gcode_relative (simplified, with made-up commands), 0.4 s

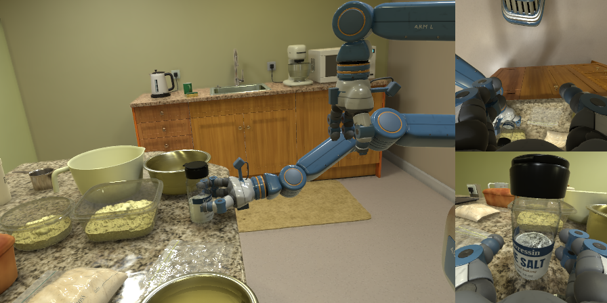R 828 67 970, 96 27 -6, 27 -96 0, 75, tips 0 -50 116, 15 47 117, -15 47 117. L 502 144 1136, 0 0 -100, -18 98 0, 78, tips 0 51 116, 15 -50 118, -15 -50 118. Camera 651 841 1338, 14 -94 -30, -99 -12 -8

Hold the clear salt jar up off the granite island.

T1 G91 G1 X7.4 Y2.3 Z-5.2 A0.0 B0.0 C0.0 S60.8
T1 M100 (thumb) 0.0 5.7 0.0
T1 M100 (index) 0.0 -5.1 0.0
T1 M100 (middle) 0.0 -5.1 0.0
T2 G91 G1 X0.0 Y0.0 Z0.0 A0.0 B0.0 C0.0 S78.7
